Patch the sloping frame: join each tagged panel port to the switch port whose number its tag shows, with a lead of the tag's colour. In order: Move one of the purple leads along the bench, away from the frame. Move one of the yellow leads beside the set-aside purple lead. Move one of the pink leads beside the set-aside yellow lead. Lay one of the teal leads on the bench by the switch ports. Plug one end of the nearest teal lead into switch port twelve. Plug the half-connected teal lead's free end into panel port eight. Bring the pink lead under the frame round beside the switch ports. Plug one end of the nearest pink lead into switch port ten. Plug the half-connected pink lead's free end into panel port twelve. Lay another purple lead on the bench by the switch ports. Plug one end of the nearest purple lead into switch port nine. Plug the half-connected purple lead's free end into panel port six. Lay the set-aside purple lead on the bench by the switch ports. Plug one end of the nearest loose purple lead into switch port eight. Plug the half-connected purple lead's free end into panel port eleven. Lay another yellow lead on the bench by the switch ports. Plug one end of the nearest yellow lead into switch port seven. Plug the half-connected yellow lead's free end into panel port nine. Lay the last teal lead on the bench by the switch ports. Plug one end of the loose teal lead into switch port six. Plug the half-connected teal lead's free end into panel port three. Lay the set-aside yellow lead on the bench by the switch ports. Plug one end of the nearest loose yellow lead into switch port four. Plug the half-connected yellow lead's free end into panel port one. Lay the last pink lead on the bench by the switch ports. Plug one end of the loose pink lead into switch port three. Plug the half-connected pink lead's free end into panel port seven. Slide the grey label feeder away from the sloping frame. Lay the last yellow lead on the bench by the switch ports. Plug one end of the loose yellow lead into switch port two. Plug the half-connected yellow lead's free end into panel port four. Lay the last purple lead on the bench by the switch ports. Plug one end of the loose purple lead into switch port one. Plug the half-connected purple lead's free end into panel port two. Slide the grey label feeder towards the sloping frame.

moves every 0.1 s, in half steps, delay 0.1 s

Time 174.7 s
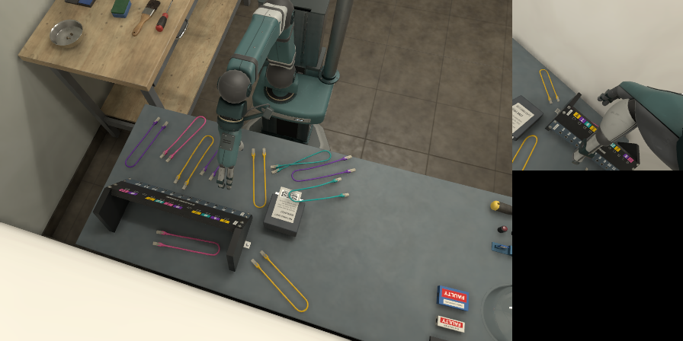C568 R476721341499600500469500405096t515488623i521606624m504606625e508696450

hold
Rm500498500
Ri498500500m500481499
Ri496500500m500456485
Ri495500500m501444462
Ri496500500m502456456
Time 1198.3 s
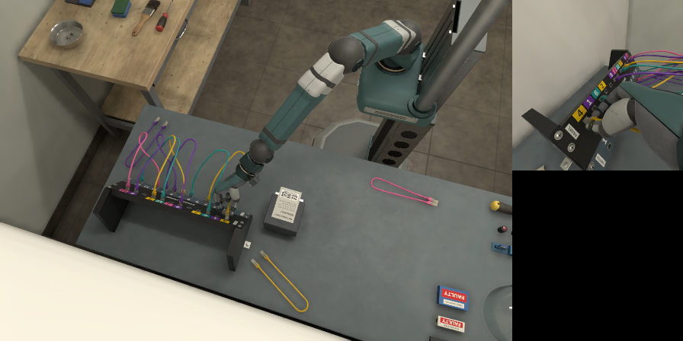C568 R465777325498570429401509511003t516535624i516560625m506545562e553695410

R503500507496502500500
R504500509496504500500
R504498509496504500500t500498500i499500500m500500502
R502500510496504500500t499498500m500499507
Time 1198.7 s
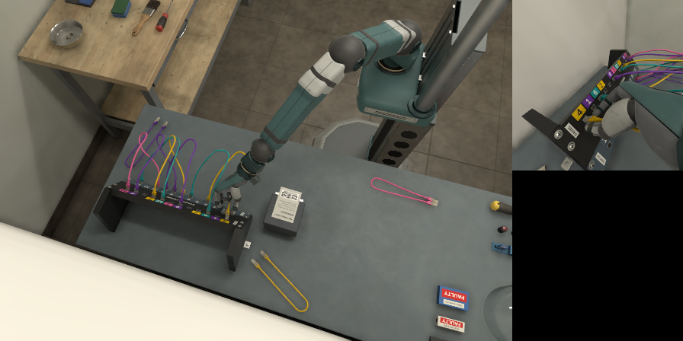C568 R465777326497568427401509512008t516532624i516563625m506545562e553694410

R503500512495504498500
R502500510m500499510
R501500506497502499500m500500508
Ri500501500m500501509
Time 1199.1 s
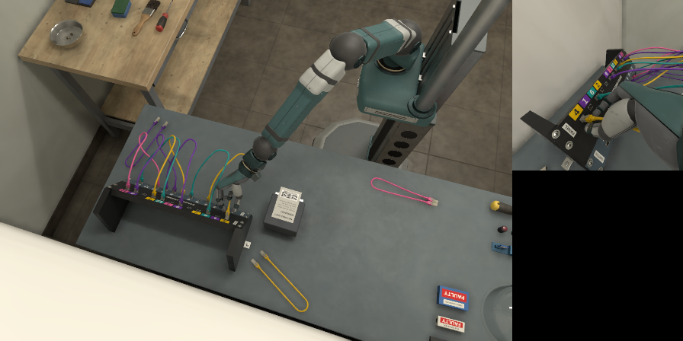C568 R466777327496566425402510515008t516530624i515563625m506544569e554693411

Ri500501500
Rm499501505
Rt499505500i500496500m499500500
Rm500500498
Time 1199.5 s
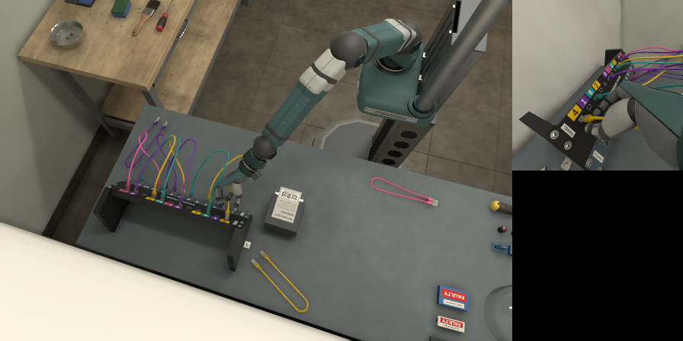C568 R466777328495566425402511515009t516530624i515564625m506544576e554692411

Rt500505500i501495500m500500498
Rt500505500i501495500
Rt500505500i500501500
Ri500501500
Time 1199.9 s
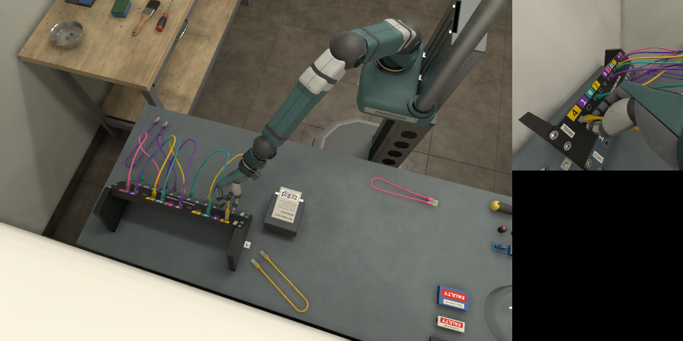C568 R465777328495566425402511515002t515535624i516561626m506543574e554693411

Rt500505500
Rt500505500
Rt500501499i500497499
Rt501505498i501492498m500500499
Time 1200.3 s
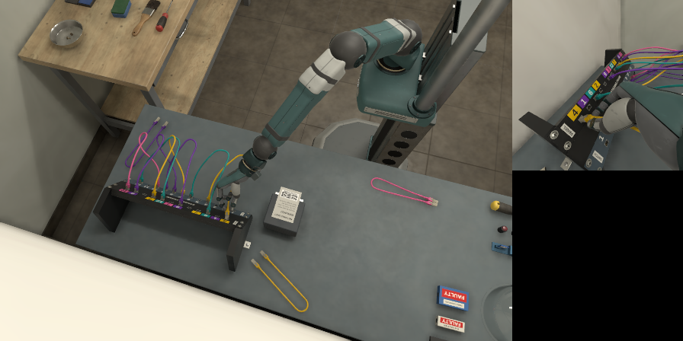C568 R466777328495566425402511515000t515540625i516562626m506543574e554692411

Rt501507497i501491498m500500497
Rm500500497
Rm500500497
Rm500500497
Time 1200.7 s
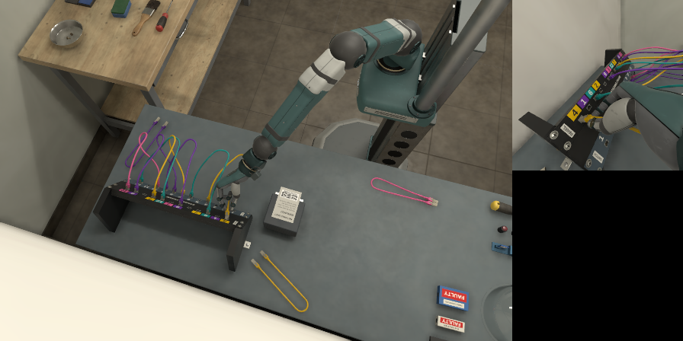C568 R465777328495566425402511515000t515540624i516559626m506543571e554692411

R503500496m500500497
R502496495
R503494492
R502494490
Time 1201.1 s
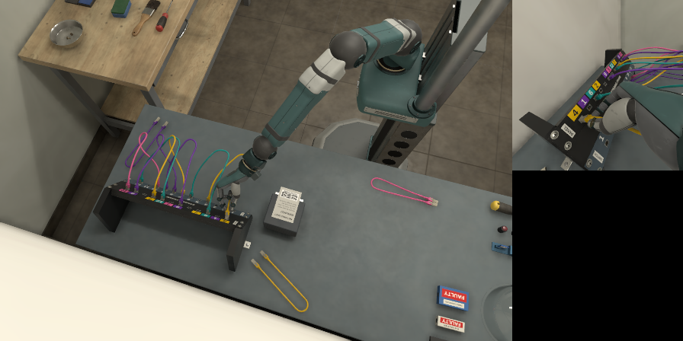C568 R466776328496566425402511515000t515540624i516559626m506544569e554692411

R501496488
R501498488
R501502488
R501502488
